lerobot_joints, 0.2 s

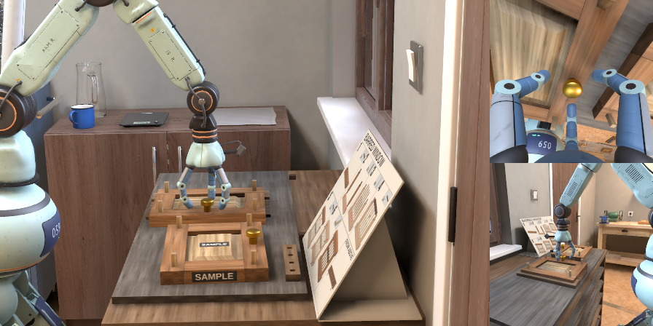R joints 2 26 112 1 33 98, 437 -12 75, 0 0 -100, -18 -98 0, 74, tips 0 -45 147, 39 22 147, -38 23 146. Torso joints 265. Base. Camera 540 -1889 672, 0 97 -26, 100 0 -2
{"j1.pos": 1.5, "j2.pos": 26.3, "j3.pos": 112.1, "j4.pos": 0.7, "j5.pos": 33.1, "j6.pos": 98.4, "grip.pos": 52, "thumb_x.pos": 0.0, "thumb_y.pos": -45.0, "thumb_z.pos": 146.8, "index_x.pos": 39.0, "index_y.pos": 22.2, "index_z.pos": 146.8, "middle_x.pos": -38.4, "middle_y.pos": 22.8, "middle_z.pos": 146.4, "t1.pos": 265.1, "forward.pos": 0.0, "left.pos": 0.0, "turn_left.pos": 0.0}

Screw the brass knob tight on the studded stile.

{"j1.pos": 1.5, "j2.pos": 25.7, "j3.pos": 112.1, "j4.pos": 0.7, "j5.pos": 33.7, "j6.pos": 98.4, "grip.pos": 52, "thumb_x.pos": 0.0, "thumb_y.pos": -45.3, "thumb_z.pos": 146.9, "index_x.pos": 39.8, "index_y.pos": 22.4, "index_z.pos": 146.8, "middle_x.pos": -38.8, "middle_y.pos": 22.9, "middle_z.pos": 146.5, "t1.pos": 265.1, "forward.pos": 0.0, "left.pos": 0.0, "turn_left.pos": 0.0}
